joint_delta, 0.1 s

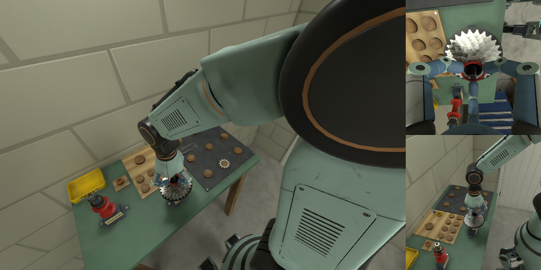R joints -16 -1 126 -4 47 -131, 321 89 144, 0 -1 -100, -86 51 0, 34, tips 0 -25 133, 21 12 132, -22 13 132. Torso joints 262. Base. Camera 40 163 645, 57 -40 -71, -58 -82 0

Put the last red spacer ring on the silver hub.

R503501502505496493485t500511494i486492491m514492491
